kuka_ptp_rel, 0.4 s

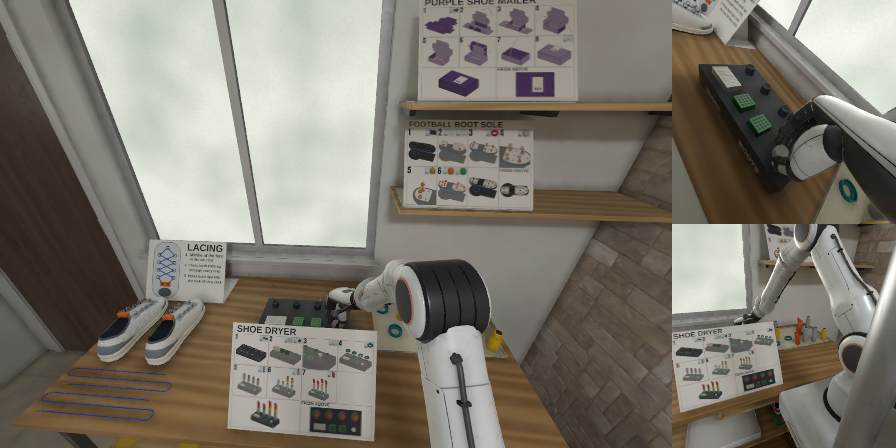R joints -10 35 103 70 22 -92, 693 217 84, -1 13 -99, 86 51 5, 22, tips 22 45 177, 34 86 178, 8 89 178, -15 61 79, -31 60 72. Torso joints 538. Base. Camera 33 164 853, 89 7 -46, 8 -100 0

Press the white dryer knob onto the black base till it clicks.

PTP_REL {A1 0.00, A2 -0.49, A3 0.18, A4 -0.80, A5 0.08, A6 0.80}
GRIP(8.1)
SET_thumb({thumb_x 0.8, thumb_y -18.1, thumb_z 5.1})
SET_index({index_x 1.1, index_y 5.9, index_z 2.1})
SET_middle({middle_x -0.1, middle_y 10.1, middle_z 4.2})
